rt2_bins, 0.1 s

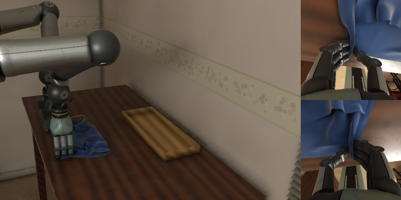R 332 -53 17, 0 0 -100, -6 -100 0, 10, tips 0 -13 144, 23 14 146, 0 14 146, -23 11 146. L 332 151 18, 0 1 -100, 13 -99 -1, 6, tips 0 13 145, 23 -11 146, 0 -11 146, -23 -9 147. Base. Camera 156 -1133 649, 41 84 -37, 90 -43 4

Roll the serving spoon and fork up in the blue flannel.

0 128 128 128 128 128 128 249 128 128 128 128 127 128 128 128 128 128 127 128 128 127 128 128 128 128 255 128 127 128 128 129 128 128 129 128 128 129 128 128 128 128
